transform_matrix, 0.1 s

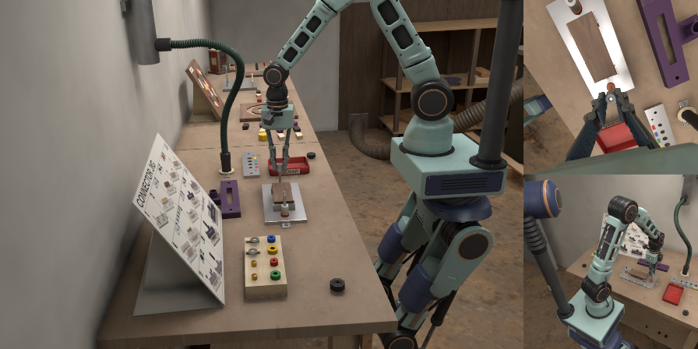R 444 -121 956, 0 0 -100, 99 -13 0, 18. Base. Camera 515 1208 1503, -1 -92 -40, -100 3 -5
matrix: 0.131 0.991 0.002 0.444 0.991 -0.131 0.001 -0.121 0.002 0.002 -1.000 0.956; gripper: 0.018
base: 0.000 0.000 0.000

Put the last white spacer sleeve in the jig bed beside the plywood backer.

matrix: 0.131 0.991 0.003 0.444 0.991 -0.131 0.001 -0.121 0.001 0.003 -1.000 0.954; gripper: 0.014
